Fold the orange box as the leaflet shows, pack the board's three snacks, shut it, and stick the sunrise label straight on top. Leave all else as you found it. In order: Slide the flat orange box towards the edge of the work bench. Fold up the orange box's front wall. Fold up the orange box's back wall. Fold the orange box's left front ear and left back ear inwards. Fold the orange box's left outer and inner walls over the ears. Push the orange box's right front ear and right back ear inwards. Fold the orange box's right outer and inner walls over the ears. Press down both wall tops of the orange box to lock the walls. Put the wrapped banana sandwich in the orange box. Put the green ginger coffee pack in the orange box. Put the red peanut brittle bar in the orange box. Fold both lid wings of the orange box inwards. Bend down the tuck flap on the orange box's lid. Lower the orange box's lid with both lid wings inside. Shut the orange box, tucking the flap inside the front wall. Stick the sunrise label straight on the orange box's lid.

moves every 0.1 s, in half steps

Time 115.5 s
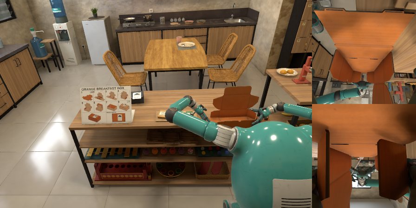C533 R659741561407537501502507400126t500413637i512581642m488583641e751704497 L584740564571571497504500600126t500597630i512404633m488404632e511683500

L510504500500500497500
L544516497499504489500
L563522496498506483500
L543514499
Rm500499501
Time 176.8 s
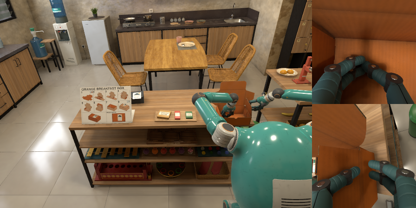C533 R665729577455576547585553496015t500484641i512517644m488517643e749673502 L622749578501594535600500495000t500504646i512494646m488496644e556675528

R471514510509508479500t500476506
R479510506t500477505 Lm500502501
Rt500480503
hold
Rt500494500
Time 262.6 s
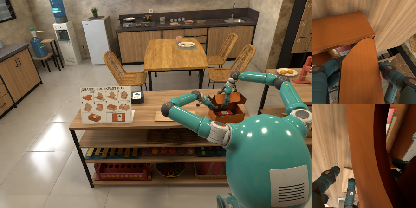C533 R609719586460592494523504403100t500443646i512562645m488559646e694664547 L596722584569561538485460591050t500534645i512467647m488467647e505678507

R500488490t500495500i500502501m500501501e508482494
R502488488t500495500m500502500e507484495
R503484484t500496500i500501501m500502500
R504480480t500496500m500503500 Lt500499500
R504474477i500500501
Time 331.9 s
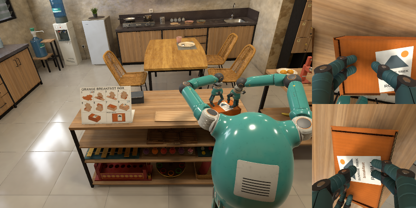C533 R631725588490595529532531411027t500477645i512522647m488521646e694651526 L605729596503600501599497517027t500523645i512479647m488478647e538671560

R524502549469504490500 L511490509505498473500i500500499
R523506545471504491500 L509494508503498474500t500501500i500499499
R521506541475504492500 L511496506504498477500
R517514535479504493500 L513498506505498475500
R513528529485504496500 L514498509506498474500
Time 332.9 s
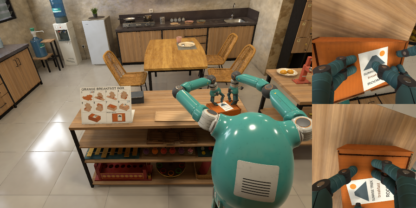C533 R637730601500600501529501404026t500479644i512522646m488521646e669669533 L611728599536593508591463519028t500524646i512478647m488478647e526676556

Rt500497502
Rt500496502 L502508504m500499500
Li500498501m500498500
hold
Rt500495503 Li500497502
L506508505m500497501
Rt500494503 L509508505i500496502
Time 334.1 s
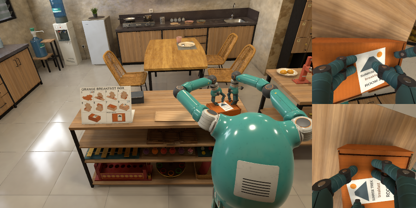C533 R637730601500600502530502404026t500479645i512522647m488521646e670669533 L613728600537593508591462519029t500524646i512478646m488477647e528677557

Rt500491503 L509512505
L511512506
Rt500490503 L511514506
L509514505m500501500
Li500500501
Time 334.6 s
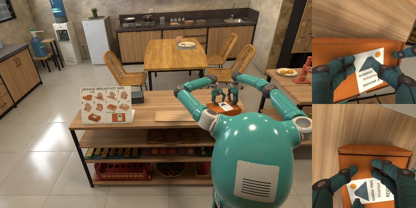C533 R637730601500600502529502404026t500479645i512522647m488521646e669669533 L614728600536593508591463519031t500524646i512475647m488477647e529676557

Rt500489504 Li500501501
Li500502501m500501499
L507514504498506499500
Rt500488503 L507514504498510499500i500503502
Rt500488503 L510514503498514499500
L510514503498516499500i500504501
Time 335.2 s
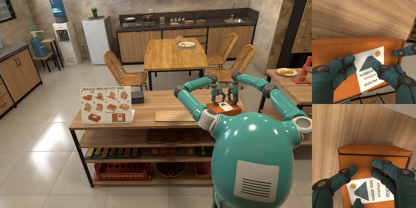C533 R637730601500600502529502404026t500478645i512522647m488521646e670669533 L614728600536593507592464514030t500524646i512475647m488478646e530677558

Rt500487503 L510516503497516497500i500505501
L510516503498516496500i500506500
L510516503498514496500i500507500
L512516505i500508500
Li500509500
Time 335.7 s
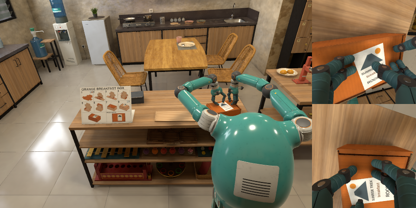C533 R637730601500600502529502404027t500478645i512522647m488521646e670669533 L614728599536593503593464505030t500524646i512474647m488478646e530677558

hold
Li500510499
L510516503499500502500i500511499
L505516504498498506500
L503514503498496509500i500511499
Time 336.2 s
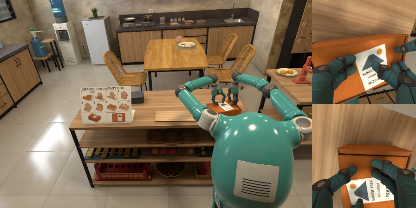C533 R637730601500600501529501404027t500478645i512522647m488521646e670669533 L613728599532595503594468507029t500524646i512478647m488478646e531677558

L500512503498496512500i500510499
Rt500488503 L502512501497496513500
L504510501496498517500
L506512502496498520500i500504499
L507512504496498520500i500502499m500499501
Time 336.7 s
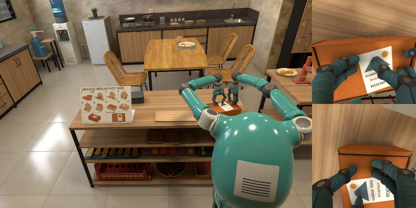C533 R637730601500600501529501404027t500478645i512522647m488521646e670669533 L612729599518598503598481511025t500524646i512483646m488479646e538675561

Rt500488503 L507512504496500515500i500501500
L507510504i500499500m500498501
L507510504i500498500e509496502
L507510504i500498500
L509512502i500498500
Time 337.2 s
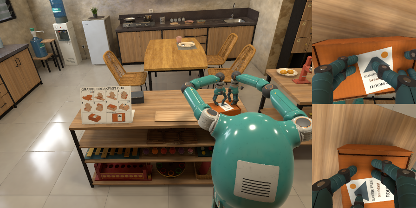C533 R637730601500600501529501404027t500478645i512522647m488521646e670669533 L613730599512599502599488511028t500524645i512480646m488476646e542673562

L510512503500500500500i500498500m500500501
L510512503m500501501
L510512503m500502501
L510514503i500500501m500503501
L512514505
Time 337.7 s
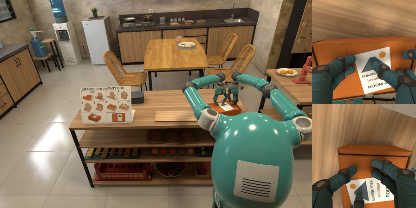C533 R637730601500600501529501404027t500478645i512522647m488521646e670669533 L615729600511599502599489512031t500524645i512476646m488475647e544673562

Rt500489502 Lm500505500
Li500504500
Li500505500m500502499
Rt500490503 Li500506500m500500499
Rt500494502i500499500 Li500507500m500499500
Rt500501500i500497499m500497499 Li500508500
Rt500506499i500494498m500494498 L506516505m500499500
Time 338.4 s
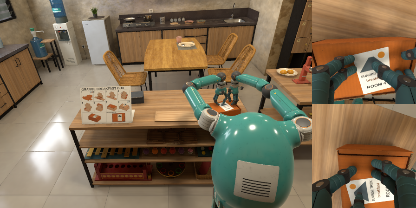C533 R637731601500600501529501404026t500478644i512521646m488520646e669669533 L615729600511599503599489512030t500524645i512474647m488479647e544673562

Rt500508498i500492498m500493498 L509516505i500509500
R504520501t500508498m500494498 Li500510500
Rt500497503i500505502m500505502 L509516505i500511499
Rt500495503 L511518506i500512499
Rt500493504i500509502 Li500513498
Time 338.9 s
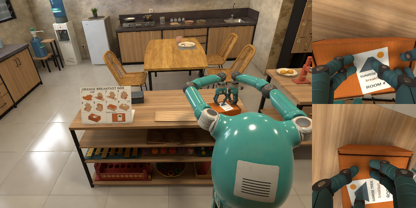C533 R637731601500600501529501404019t500481643i512518645m488518646e669670533 L616729600510599502599489512031t500524645i512473647m488478647e545673563

Rt500492504i500507502m500505501 L509518505i500514498
Rt500492504i500507502m500505501 Li500515498
Rt500491504m500505501 Li500516498
Rm500501500 Li500517497
Rt500490503 L509516505498502490500i500518497
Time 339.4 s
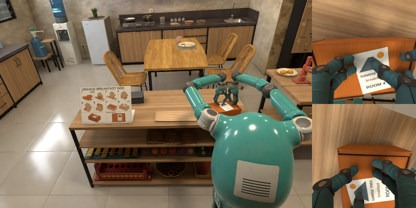C533 R637730601500600501529501404026t500480645i512523647m488523647e669669533 L616729600510599503599489512031t500524645i512473647m488478647e545673563

Rt500489503 L506516505500502482500i500519496
Rm500499500 L505514504501504477500
Rt500488503 L505514504499504476500i500520496
Rt500487503i500502500 L506512505500502474500i500520496
L507512504500502474500i500520496
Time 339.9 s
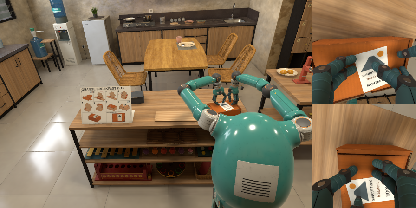C533 R638730601500600501529501404027t500479645i512524647m488522647e670669533 L614729600528596505595472512028t500524645i512478647m488478647e536675560

Rt500487503 L507510501501504477500
Ri500501500 L509510502500504482500i500517496
Rt500486504i500500501 L509510502500502484500
L509508502500502484500i500515496
Ri500499500 L509508502500502484500i500513496
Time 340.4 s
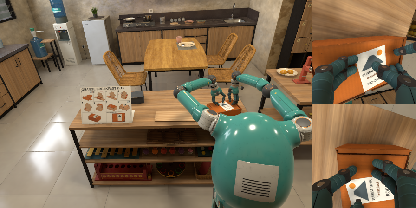C533 R638730601500600501529501404028t500478645i512524647m488522647e670669533 L614729600540591506591460512026t500524645i512481646m488479646e528677557

Rt500487504i500498500 L509508502500502484500
L509506502502504486500i500512497m500498501
Rt500486503 L509506502502504486500i500511497
L509506502499502489500i500510497m500497501
hold
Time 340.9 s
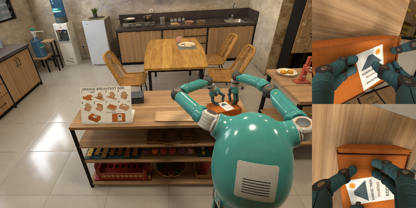C533 R638730601500600501529501404027t500478645i512522647m488522647e670669533 L613728600548587507587451511026t500524645i512481647m488479646e524679555

Li500509497
Ri500500499 Lm500497501
Li500509497
Li500508497m500497501
L510506500
L510504500i500507497m500496501
Rt500487504 L509502502
R499522502497500500500
L507500501i500508498
Li500508498
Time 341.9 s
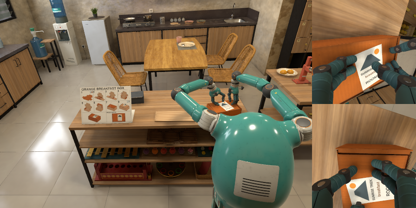C533 R638730601500600502529502404027t500479645i512522646m488522647e670669533 L614728600549587506587451510029t500524645i512478646m488477647e524679555

L506498499m500498501
L504498501
L504496501m500499501
Rt500486503 Lm500501500
Lm500502499
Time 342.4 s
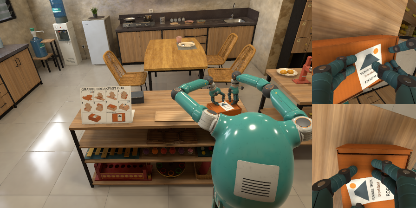C533 R638730601500600502529502404027t500479645i512522646m488522647e670669533 L614727600549587506586451510029t500524645i512478647m488476647e524679555

Li500508497
hold
hold
L504500498506500499500
Rt500486504 L505500497514502499500
L505502494518502500500
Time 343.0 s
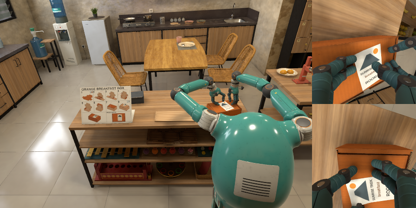C533 R638730601500600501529501404027t500478644i512522646m488522647e670669533 L614727600549587509586451509029t500524645i512478646m488478646e522679554

L505502494520500501500
L505502494522500502500i500508498
L505502494522502502500
L505502497514496502500
L507502501506488499500
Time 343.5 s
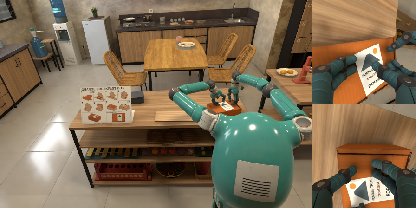C533 R638730601500600502529502404027t500478645i512522646m488522647e670669533 L614728598547584526588452499028t500524645i512478646m488478646e519677552

L509502502501484498500
L509502502500482500500
L509504502500480500500i500507498m500499501e511492506
L509504502500480500500
L510502500498482499500m500499501
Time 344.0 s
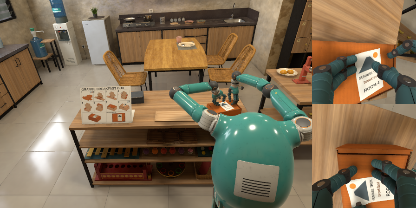C533 R638730601500600502529502404027t500478645i512522646m488522647e670669533 L614727599541584536586452515028t500524645i512479646m488478646e521676553

L510504500498482499500
L510504500498486499500
Rt500485504 Li500505499
hold
Li500504499
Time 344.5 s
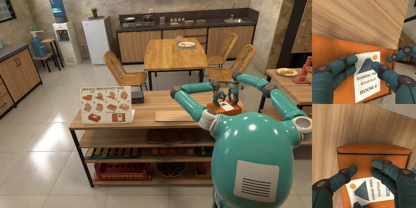C533 R638730601500600502529502404027t500478645i512522646m488522647e670669533 L615727599537584539585452524028t500524645i512480646m488477647e523676554

hold
L507504501496500499500i500503499
L507504501490500500500m500501500
L509504502486500501500
L509502502484500500500i500502500
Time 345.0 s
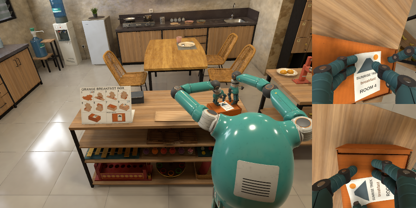C533 R638730601500600502529502404027t500478645i512522646m488522647e670669533 L615727599536587534585454527028t500524645i512479646m488477647e524676555

L508500499484500500500m500502500
L508500496487500500500
L508502494490500500500i500503499m500501500
L509502492493500499500
L510502488493500499500
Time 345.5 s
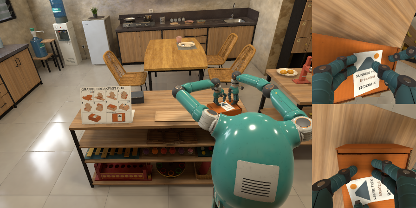C533 R638730601500600502529502404027t500478645i512522646m488522647e670669533 L616727598535590526585457532028t500524645i512478647m488478647e526676556

L510502488
L509504486
L510504485
L510502485
L510502485i500502500
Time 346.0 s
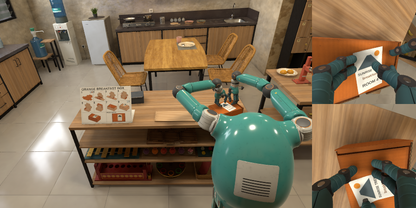C533 R638730601500600502529502404027t500478645i512522646m488522647e670669533 L617727594535590525585458532028t500524645i512478646m488478647e527676556

L507502488
hold
L505504497
hold
Rt500485503
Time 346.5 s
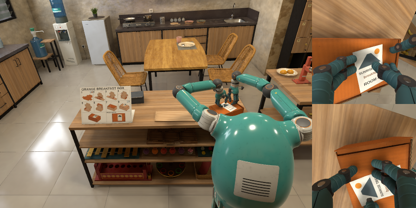C533 R638730601500600502529502404027t500479645i512522646m488522647e670669533 L618727593535590525585458532028t500524645i512478647m488478647e527676556

R500512500496500502500
R501496498496498505500 Li500502499
R505488497500496513500
R511488493501492524500t500494501
R517488488502490533500t500508499
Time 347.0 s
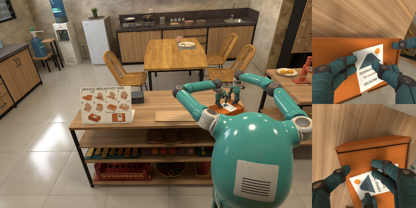C533 R639728600490599501532504405040t500465648i512522646m488522647e678667533 L618728593536590524585458532028t500524645i512479646m488478647e527676556

R517492488501490537500t500511498
R517494488501488537500t500511498 Li500501500
R516496490501488537500
R515498492503490534500
R512502492501492530500
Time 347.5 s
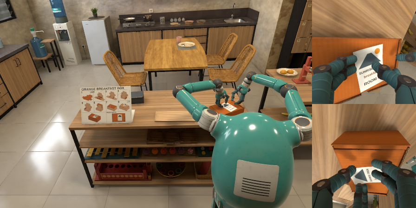C533 R642726597458591499538517409029t500476646i512522646m488522647e699671530 L619728593536590524585458532028t500524645i512479646m488478647e527676556

R508510494500494518500 L500498500501500506500i500501500
R503518497501496508500 L503494500501500514500i500501500
R500516497 L504492501502500517500i500499500
L504492501502500520500
R500506500i500501501 L506494499503500521500i500498500
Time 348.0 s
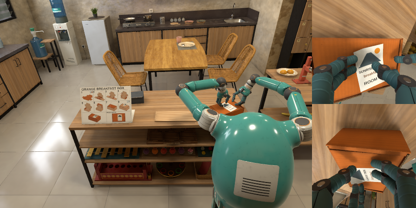C533 R643728596449586498540521411028t500477646i512521645m488522647e704675529 L619726593525594525589468532027t500524645i512480646m488478647e533673559

L507494501503500521500
Ri500502502 L507494501503500521500
Ri500503502 L507494501502498523500i500497501
L507496501502500517500
Ri500504502
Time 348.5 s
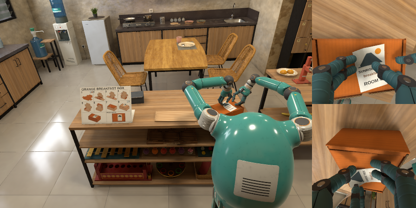C533 R643728596449586498539521411027t500477646i512520646m488522647e704675529 L621724593507596528594484532029t500524645i512477647m488478647e544670562

Ri500505502 L500502500i500499500
hold
L500502500
Ri500506502
Li500501500
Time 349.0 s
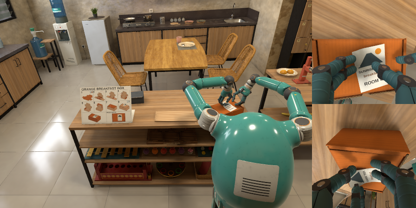C533 R643728596449586498539521411027t500477646i512520646m488522647e704675529 L621724593507596528594485531029t500524645i512477647m488478647e544670562

L502502501
Ri500507502
L500502500
hold
Ri500508502
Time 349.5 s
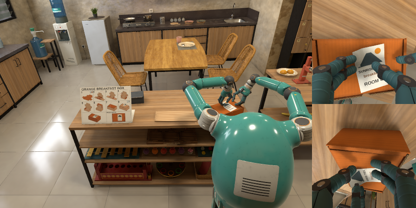C533 R643728596449586498539521411028t500477646i512520646m488522647e703674529 L621725593507596528594485531029t500524645i512478647m488478647e544670562

hold
hold
Ri500508502 L503496500503500503500
Ri500509502 L504492498506500502500
L503490497507500504500
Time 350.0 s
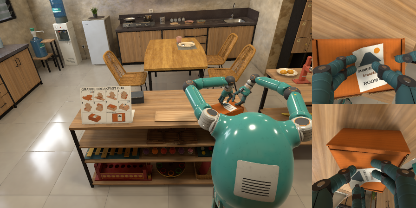C533 R643728596449586498539522411028t500477646i512521646m488522647e703674529 L621724592505595530594485531029t500524645i512478647m488478647e545670562

L503490497507500504500i500501499
L504490498507502504500
Ri500509503 L504490498507502504500
L503490497506500502500
Ri500510503 L503492497506500502500
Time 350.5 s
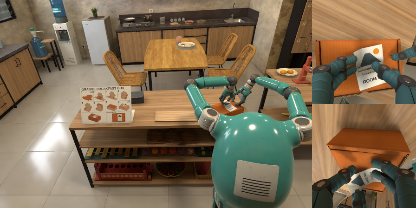C533 R643728596449586499539522411028t500477646i512521647m488522647e703674529 L622721592503593536595486529028t500524645i512479646m488478647e547668562

Li500499501
L500498500
Le501492498
hold
Ri500511502 Li500499500
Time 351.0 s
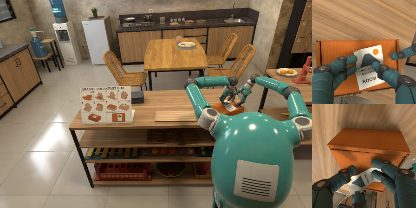C533 R643728596449586499539522411028t500477646i512522647m488522647e703674529 L622720591503593538595486529028t500524645i512479647m488478647e547666562

hold
Li500498500
hold
R501508498 L500500500501502498500
L501498496508502496500
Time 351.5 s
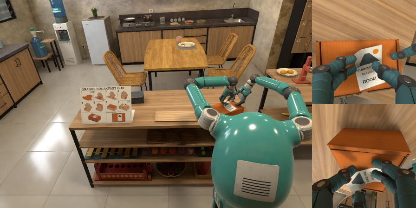C533 R643728597449586499539522411028t500477646i512522647m488522647e703674529 L622720591503592539595485528029t500524645i512477646m488478647e547667562

L501498493512502495500i500501500
L499498492512502492500i500501500
L499498492512502492500
L502498491512502495500
L502498491511502496500
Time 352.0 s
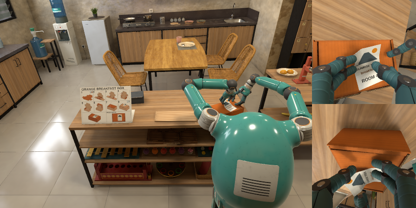C533 R643728597449586499539522411028t500477646i512522647m488522647e703674529 L622719589510586549594476524028t500524645i512478646m488478647e543667561

L501496493510504498500
L501494496510504498500
L501494496507502498500
L501494496507502498500
L501492496508504499500
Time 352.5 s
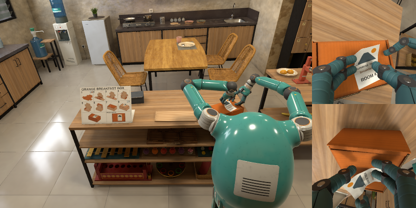C533 R643728597449586499539522411028t500477646i512522647m488522647e703674529 L623718588513582556594472519028t500524645i512478646m488478647e541667561

L500494497507502501500
hold
hold
hold
hold
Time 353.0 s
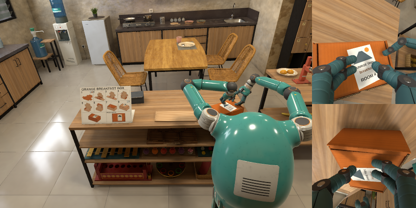C533 R643728597449586499539522411028t500477646i512522647m488522647e703674529 L623717587513581558594472518028t500524645i512478646m488478647e541666560

Ri500509502
L502498501
hold
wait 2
R503496497498502496500 L503508497490492497500
R502486494496502489500 L504514493479482493500
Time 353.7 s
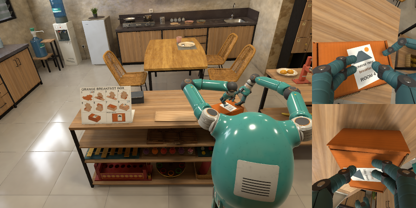C533 R643728596450586498539521411029t500477646i512523647m488522647e703674529 L623717587513581557594472519028t500524645i512478646m488478647e542666561

R503488490495502478500i500505501 L505516491474478494500
R504498485496502468500i500495499 L505514488474480494500
R507504482494504464500i500492498 L505514488475480492500
R507506482494504464500e462466505 L505516491475478492500
R506508484495504465500 L505516491474478494500
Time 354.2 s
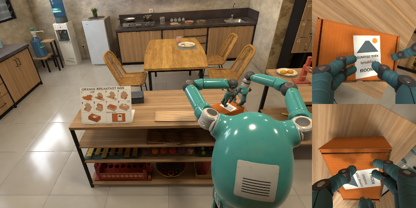C533 R645727593473596495540507409030t500477646i512525647m488522647e696665530 L624721584509592539586473543028t500524645i512478646m488478647e545669562

R504510485494502469500 L505516491474480494500
R503514490495502481500 L505516491475480492500e503510503
R503520497499500492500 L505516491475480492500e502506501
R501522498500500497500 L504516493478482495500
R501524498 L504518495483486496500
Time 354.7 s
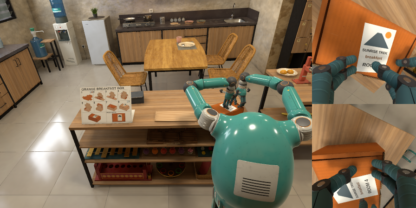C533 R646730590491599494539497408028t500478645i512523647m488522647e691664531 L625726581510598516573482566028t500524645i512478646m488478647e546672563

R501524498 L504520498488490498500
R503524497t500498501 L503520500492496501500
L503520503
Rt500497502 L502518504497500503500
Rt500497502 L502514504
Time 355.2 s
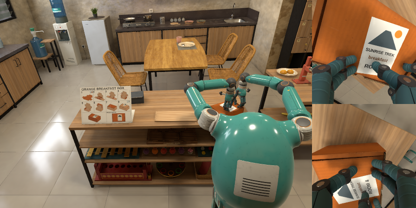C533 R646731590491599495539499408027t500479644i512522646m488522647e691664531 L626730580509599509570487570028t500524645i512478646m488478647e548674563

Rt500496502 Lm500499500
Rt500496503 Li500499501
hold
Li500499502
Rt500495503 L505512507
L508512506m500498501
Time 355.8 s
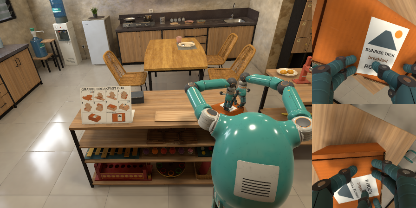C533 R646730590491600495539499408027t500478645i512522646m488522647e691664531 L626730581508599509570488571029t500524645i512478646m488478646e549674563

L509514508
Rt500494502 L511514509i500500502m500500501
L512514510i500501502
L512516510m500501500
L512516510i500504501
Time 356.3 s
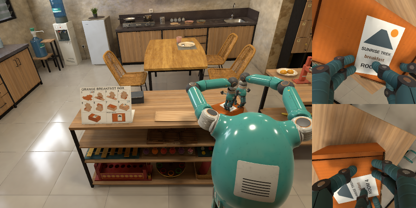C533 R646730590491600495539499408027t500478645i512522646m488522647e691664530 L628730582507599509570489571031t500524645i512474647m488477647e551674564

Rt500494503 L512518510i500505501
L512518510i500506501m500502499
Rt500493503 L512518510i500507500m500504499
Li500508500m500505499
L506518508i500509500m500501500
